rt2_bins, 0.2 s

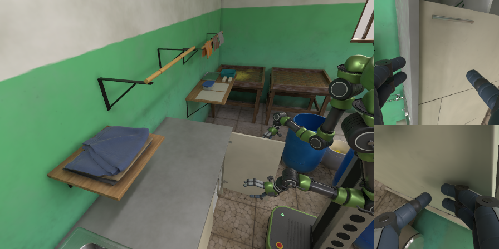R 426 -336 818, 43 65 -63, 34 52 78, 13, tips 0 -16 145, 12 14 147, -12 14 147. L 426 257 907, 90 12 -42, -42 -5 -91, 85, tips 0 52 146, 12 -50 147, -12 -50 147. Base. Camera 385 1011 1838, 40 -73 -56, -89 -45 -5

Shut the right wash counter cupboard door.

0 126 143 127 131 126 122 228 128 128 128 128 128 128 128 128 128 128 128 128 128 128 128 82 128 128 128 128 128 128 128 128 128 128 128 128
